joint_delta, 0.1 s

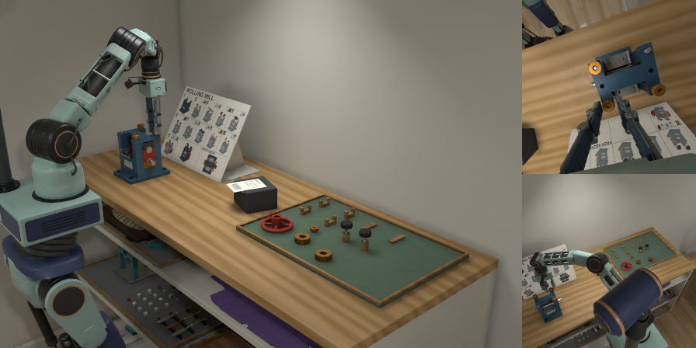R joints -15 52 41 65 -32 75 -124, 532 363 190, -1 0 -100, 4 100 0, 33. Torso joints 419. Base. Camera -519 -1542 830, 59 72 -36, 77 -63 -1

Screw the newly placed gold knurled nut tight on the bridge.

R513507527506476501412481 T501 B500500500
